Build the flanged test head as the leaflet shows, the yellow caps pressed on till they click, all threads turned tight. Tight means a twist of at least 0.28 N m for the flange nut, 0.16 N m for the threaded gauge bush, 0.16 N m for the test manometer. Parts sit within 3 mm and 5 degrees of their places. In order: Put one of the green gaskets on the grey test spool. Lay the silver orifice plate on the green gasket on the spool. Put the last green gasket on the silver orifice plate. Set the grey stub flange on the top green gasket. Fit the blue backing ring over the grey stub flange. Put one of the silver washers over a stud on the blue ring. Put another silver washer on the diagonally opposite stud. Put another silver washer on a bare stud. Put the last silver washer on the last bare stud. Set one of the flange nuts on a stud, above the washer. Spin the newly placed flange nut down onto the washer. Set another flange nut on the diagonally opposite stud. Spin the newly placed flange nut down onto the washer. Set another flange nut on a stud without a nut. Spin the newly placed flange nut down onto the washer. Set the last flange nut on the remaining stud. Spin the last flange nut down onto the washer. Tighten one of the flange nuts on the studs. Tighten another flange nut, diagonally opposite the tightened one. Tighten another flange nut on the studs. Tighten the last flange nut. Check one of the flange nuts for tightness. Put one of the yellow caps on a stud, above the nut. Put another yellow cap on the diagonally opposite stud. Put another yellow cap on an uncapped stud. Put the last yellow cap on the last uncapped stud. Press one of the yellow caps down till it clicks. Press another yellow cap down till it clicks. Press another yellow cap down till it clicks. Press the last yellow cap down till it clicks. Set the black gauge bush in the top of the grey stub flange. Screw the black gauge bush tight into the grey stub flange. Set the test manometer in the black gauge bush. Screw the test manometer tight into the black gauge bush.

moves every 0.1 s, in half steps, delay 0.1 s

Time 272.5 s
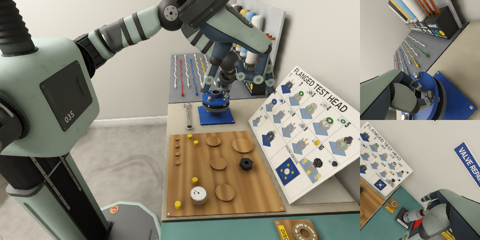C536 R519536320499600500599501488061t513489603i513589604m505537562r491534556e443487282 L543613447500600500501500400007t514474605i513448605m506462553r491464547e489520419

L496502500500610500500
L496502500498604499500t500488497i502511497
L496502500498566499500t499496499i500504499
L496502499500524500500t499501500i500500499
Li500500499
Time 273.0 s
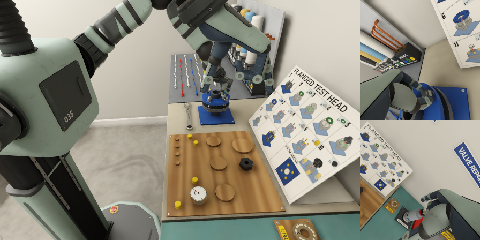C536 R519536321499600500599501488061t513489603i513589604m505537562r491534556e443487282 L543613447501600500431500428007t515474605i513447606m506462553r491464547e482509430

L496502499500500500500t499501500i500499500
Lt499501500
Lt499504500i500498500
Lt499507500i500494500m500501502r500501502
Li500493500m500501504r500501504
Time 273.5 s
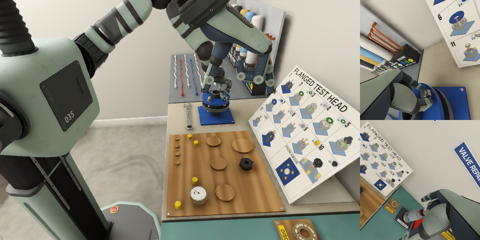C536 R519536321499600500599501488061t513489603i513589604m505537562r491534556e443487282 L543613447500600500431500428011t514477605i513444606m506462553r491464547e482510430

Li500495500m499500506
Li500499500m500500505r501501505
Lm500500505r501501504
L501498498m500500502r501501504
L511496489t499500500m500500502
